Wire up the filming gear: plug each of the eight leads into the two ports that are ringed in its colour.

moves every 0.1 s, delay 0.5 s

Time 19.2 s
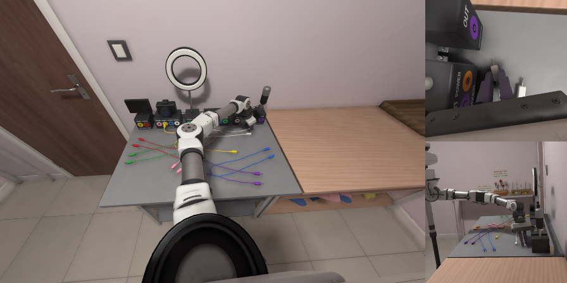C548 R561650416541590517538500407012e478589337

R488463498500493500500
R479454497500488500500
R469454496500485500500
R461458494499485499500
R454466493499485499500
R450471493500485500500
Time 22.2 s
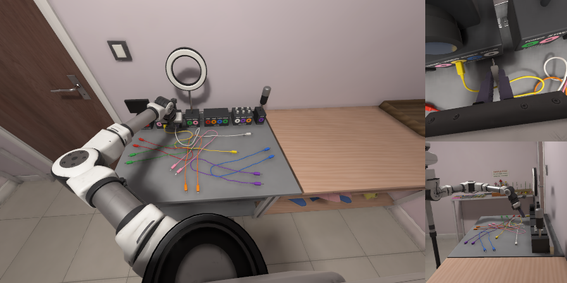C548 R446640409499590544600499505012e419575297

R500500502
R500501504
R501501506
R500500507
R500500509
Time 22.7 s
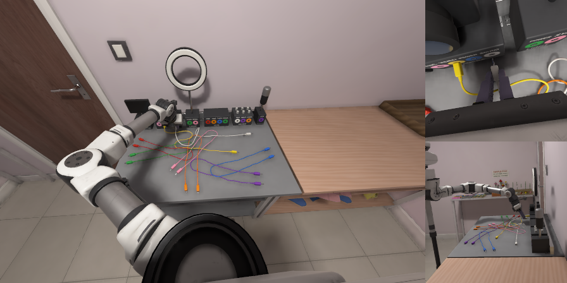C548 R445642410498590544600499505012e419577298

R499501511
R499501513
R499501513
R500502511
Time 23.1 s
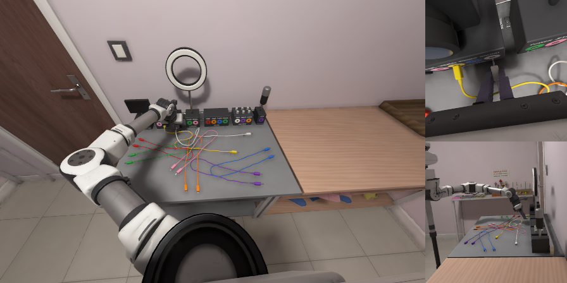C548 R445642412498590544600499505012e420577299

hold
R500502508502500501500
hold
hold
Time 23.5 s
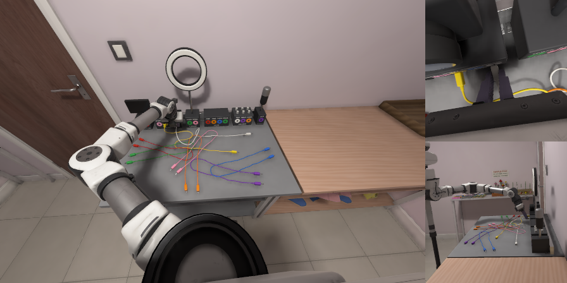C547 R445642416498590543600499505012e423578304

R500501503
R500500499
R501500498
hold
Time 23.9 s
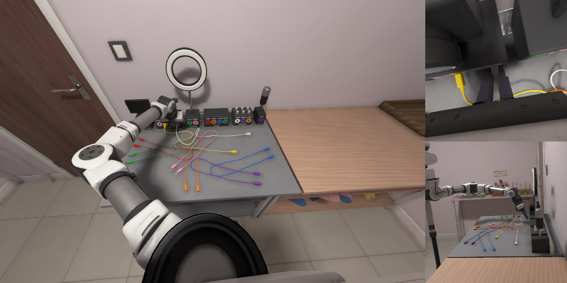C547 R445642416498591542600500505012e423578304

hold
R501500499500500499511
hold
hold
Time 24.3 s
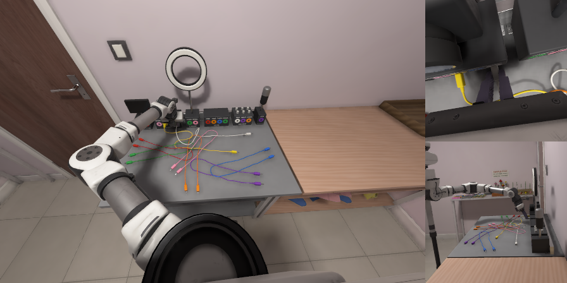C548 R445642415498590544600500505012e423578303

hold
hold
hold
R500499499
R503493494
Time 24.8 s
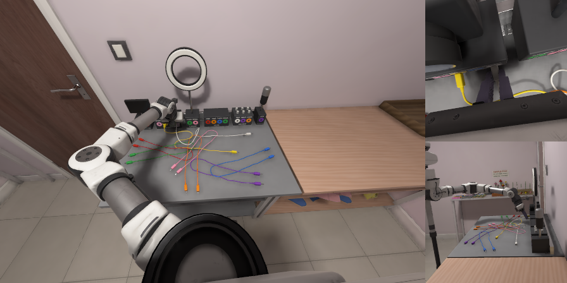C548 R445642415498590544600500505012e422578302

R509486488500502500503
R521481484500508500500
R533481484501514500500
R541485487501518500500
R543490490501519500500
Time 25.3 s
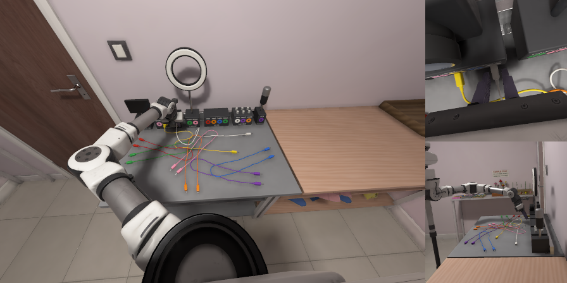C548 R445642415498590544600499505023e422578302

R545493493501520500500
R546495495501520499500
R545497496501520499500
R545498496501520499500
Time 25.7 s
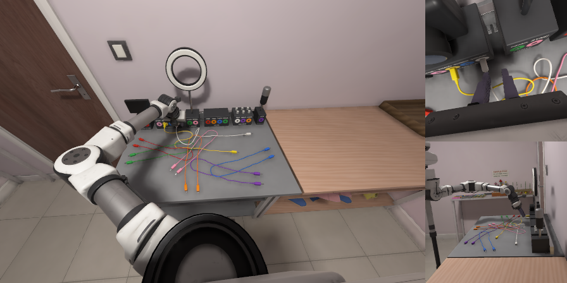C548 R453635409503590545600500495023e419574298

R546499497501520499500
R546500498501520499500
R546501498501520499500
R545502499501519499500
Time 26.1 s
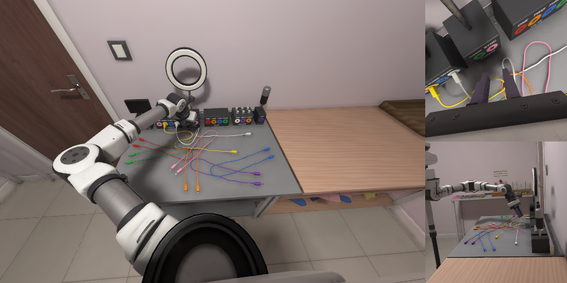C548 R471632405515589544595500468026e420574299

R545503499501519499500
R545503499501520499500
R546504499501520499500
R546505500501520498500
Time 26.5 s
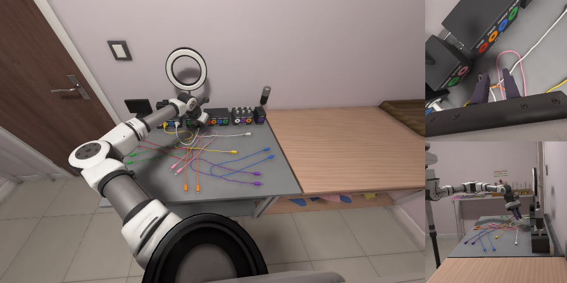C548 R490631404528588539582500442026e424576305

R545506500501519498500
R544506501501519499500
R544507500501520499500
R543508501501519499500
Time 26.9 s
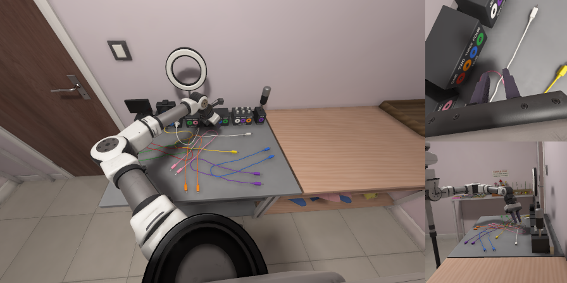C548 R508632403538587531563500422026e431579312

R538510501500517499500
R533510501500515499500
R525509500500512499500
R518508500500508499500
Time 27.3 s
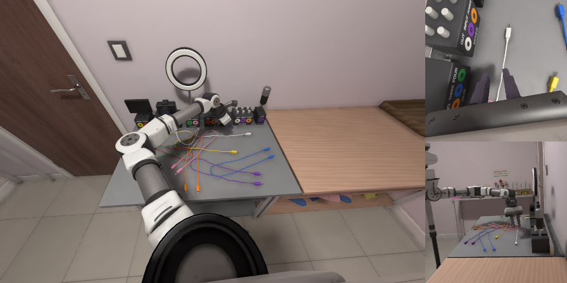C548 R527635402547586520539500408026e441584321

R511507501500505500500
R507506501
R504504500
R502503500
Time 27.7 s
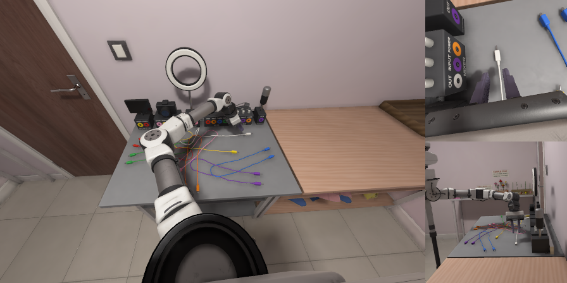C548 R544639402552585506512500401026e456589329

hold
hold
hold
R503505500
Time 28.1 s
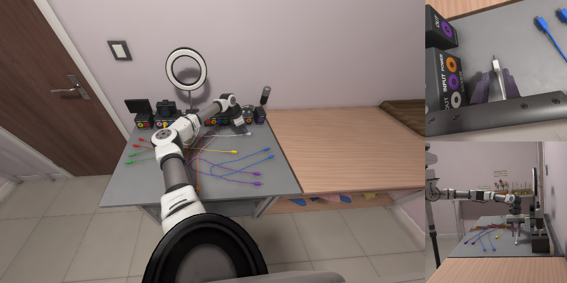C548 R549641403553585503506500400026e460590331

R507510500500499500500
R509516500
R508517501501498500500
R506514501
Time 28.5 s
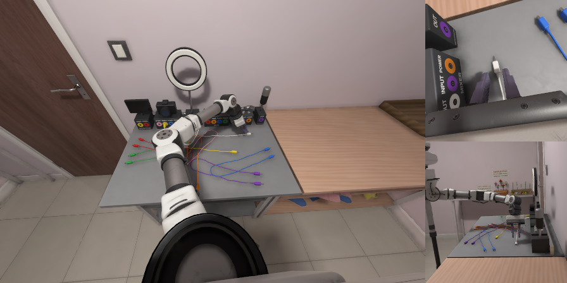C548 R549642403553585503506500400026e460590331

R504510500
hold
hold
R500500500
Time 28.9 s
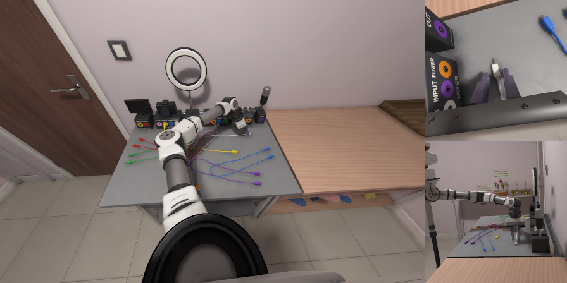C548 R552646403553585503507500400026e462592331

R500500500500500500474
hold
hold
hold
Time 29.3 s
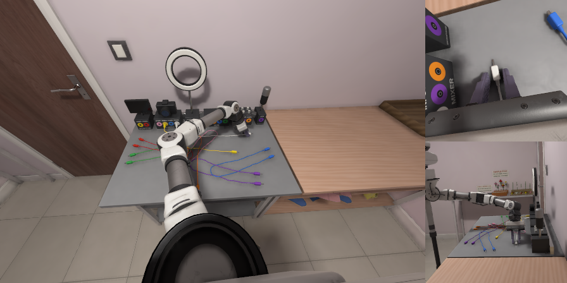C548 R553650403553585505508501400026e463594331

hold
hold
hold
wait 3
R498493500500498500500
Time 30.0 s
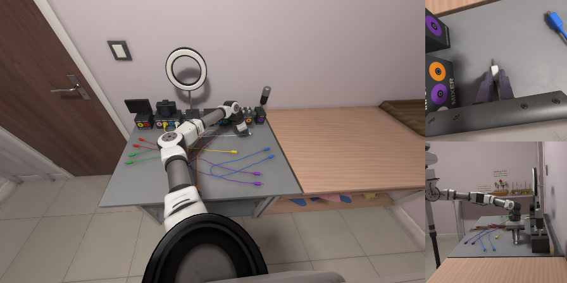C548 R553650403553585505508500400012e463594331

R496486500500494500500
R494484500500488499500
R495487501500483499500
R495489501500481500500
R495490501500480500500
R495490501500480500500
R494491502499479500500
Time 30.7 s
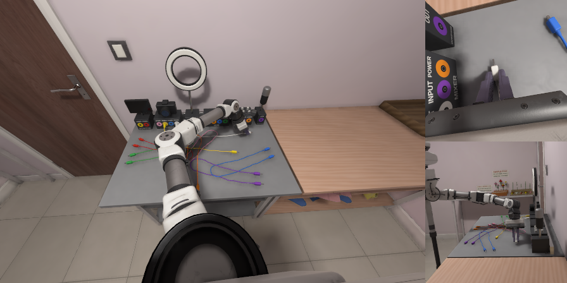C548 R552647403552585508514500401012e461592331

R494491502500479500500e495488499
R493492502500479500500
R493493503500479500500
R492493504500479500500
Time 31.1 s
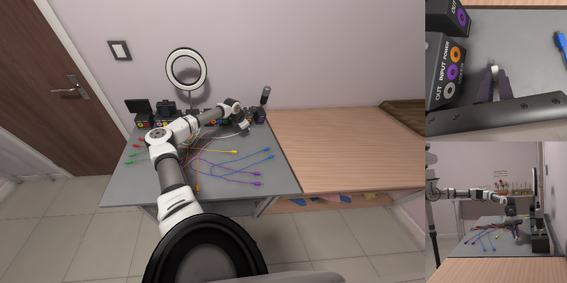C548 R550642403549585522540500408012e455587329

R492495504500480500500
R492496504500480500500
R492498506500479500500
R492500507500479500500
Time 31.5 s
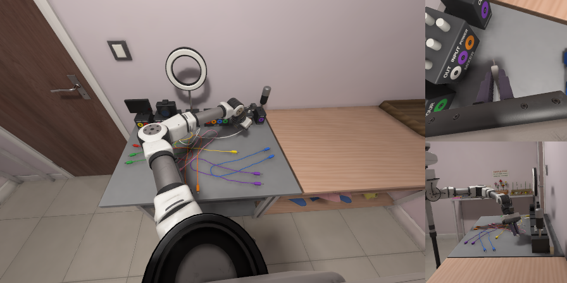C548 R547639404540585534565500424012e452582328

R493502508500479500500
R494502508500479500500
R495503508500479500500
R495505508500480500500
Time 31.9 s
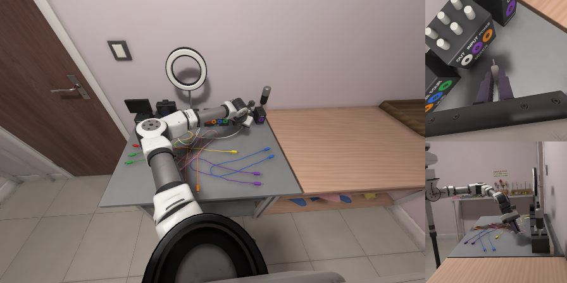C548 R544637406529585545584500445012e452577328

R496506507500482500500
R497505506500484500500
R498504506500487500500
R499504505500490500500
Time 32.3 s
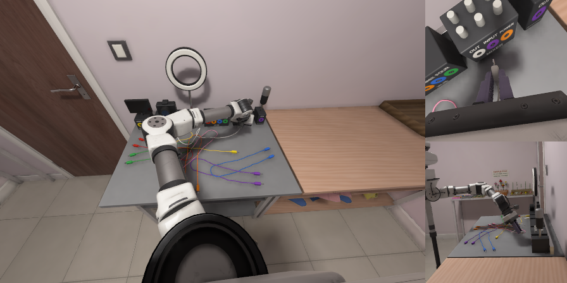C548 R541637409515585551596500473012e456576330

R499505505500494500500
R499505505500497500500
R499504505
R500502503
